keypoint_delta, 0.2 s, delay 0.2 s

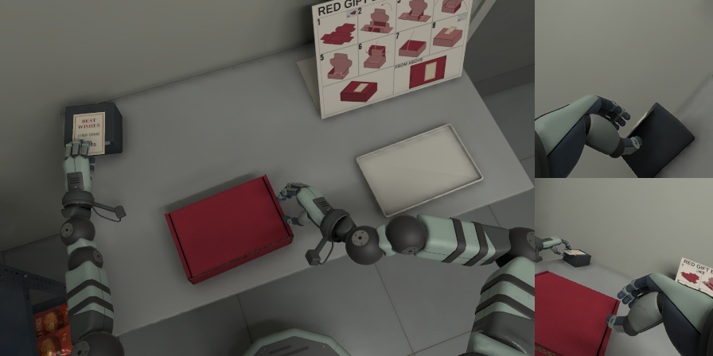R 51 882 268, -59 80 9, -25 -29 92, 31, tips 13 18 104, 17 60 105, 3 61 105, -11 62 102. L -407 957 425, -10 58 81, 7 81 -58, 30, tips 13 -18 104, 18 -61 105, 3 -61 106, -11 -62 102. Base. Camera 1038, 2 93 36, 100 -2 0

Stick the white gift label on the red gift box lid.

R500500500501501496499499504t500500500i500500500m500500500r500500500 L498501502500493505501506495t500496500i500505500m500506499r500505500 B500500500
